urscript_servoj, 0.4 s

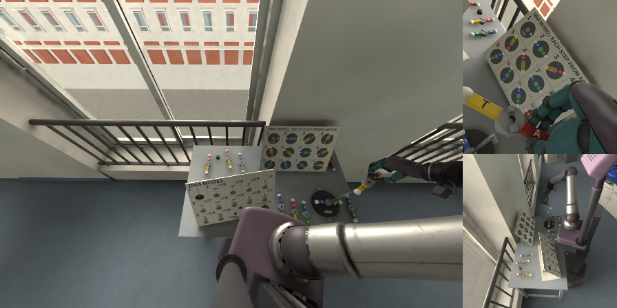R joints 66 39 23 88 24 68 -110, 428 -274 346, -4 4 -100, 60 80 1, 10, tips 16 34 125, 25 58 126, 7 58 125, -11 43 56, -22 42 51. Torso joints 832. Base. Camera 5 176 922, 48 18 -86, 36 -93 0
servoj([1.1569, 0.6722, 0.4092, 1.5324, 0.4154, 1.1831, -1.9201])
rq_move(230)
set_thumb([0.016, 0.034, 0.125])
set_index([0.025, 0.058, 0.126])
set_middle([0.007, 0.058, 0.125])
set_ring([-0.011, 0.043, 0.056])
set_little([-0.022, 0.042, 0.051])
set_torso([0.832])
set_base([0.000, 0.000, 0.0000])

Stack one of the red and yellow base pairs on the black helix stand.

servoj([1.1680, 0.7125, 0.4138, 1.5449, 0.4098, 1.1491, -1.9786])
rq_move(255)
set_thumb([0.017, 0.045, 0.121])
set_index([0.023, 0.052, 0.124])
set_middle([0.006, 0.054, 0.123])
